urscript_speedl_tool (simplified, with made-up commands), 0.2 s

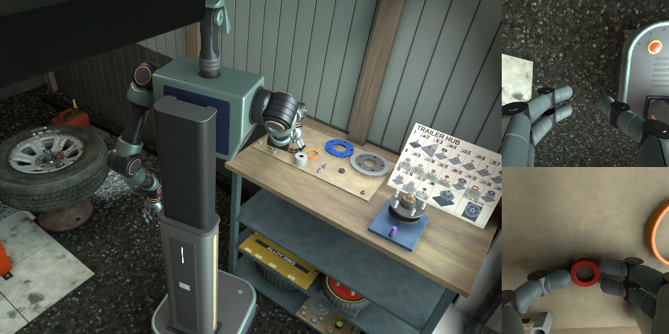R 265 1175 1639, 0 100 0, 81 0 -58, 29, tips 0 -23 129, 12 23 131, -12 23 131. L -381 1435 1375, -12 99 3, 88 12 -46, 30, tips 0 24 145, 12 -23 147, -12 -23 147. Base. Camera 2028, 4 62 79, 100 -6 0

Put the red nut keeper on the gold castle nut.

right: speedl(in_tool([0.000, 0.000, 0.000, 0.00, 0.00, 0.00]), a=5)
right: rq_move(208)
right: set_thumb([0.000, 0.009, 0.000])
right: set_index([0.000, -0.014, 0.000])
right: set_middle([0.000, -0.014, 0.000])
left: speedl(in_tool([0.000, 0.000, 0.000, 0.00, 0.00, 0.00]), a=5)
left: rq_move(195)
left: set_thumb([0.000, 0.000, 0.000])
left: set_index([0.000, 0.000, 0.000])
left: set_middle([0.000, 0.000, 0.000])
set_base([0.000, 0.000, 0.00])
